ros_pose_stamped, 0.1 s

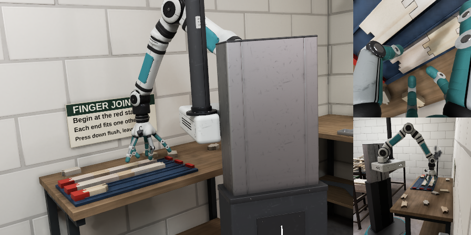R 447 330 57, -1 -1 -100, 91 41 -1, 59, tips 0 -38 147, 103 -33 137, 21 30 147, -22 30 147, -102 -34 137. Base. Camera -995 413 439, 98 -16 -15, -17 -98 -7
pose: {position: {x: 0.4467, y: 0.3299, z: 0.0573}, orientation: {x: -0.543, y: -0.840, z: 0.006, w: 0.002}}
gripper: {position: 0.0585}
thumb: {thumb_x: 0.0000, thumb_y: -0.0381, thumb_z: 0.1475}
index: {index_x: 0.1030, index_y: -0.0332, index_z: 0.1372}
middle: {middle_x: 0.0213, middle_y: 0.0301, middle_z: 0.1473}
ring: {ring_x: -0.0218, ring_y: 0.0296, ring_z: 0.1473}
little: {little_x: -0.1025, little_y: -0.0336, little_z: 0.1375}
base: {forward: 0.0000, left: 0.0000, turn_left: 0.000}

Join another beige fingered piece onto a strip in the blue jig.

pose: {position: {x: 0.4509, y: 0.3006, z: 0.0654}, orientation: {x: -0.535, y: -0.845, z: 0.007, w: 0.002}}
gripper: {position: 0.0611}
thumb: {thumb_x: 0.0000, thumb_y: -0.0384, thumb_z: 0.1465}
index: {index_x: 0.1109, index_y: -0.0362, index_z: 0.1306}
middle: {middle_x: 0.0227, middle_y: 0.0313, middle_z: 0.1463}
ring: {ring_x: -0.0224, ring_y: 0.0311, ring_z: 0.1463}
little: {little_x: -0.1111, little_y: -0.0361, little_z: 0.1304}
base: {forward: -0.0002, left: 0.0001, turn_left: 0.000}
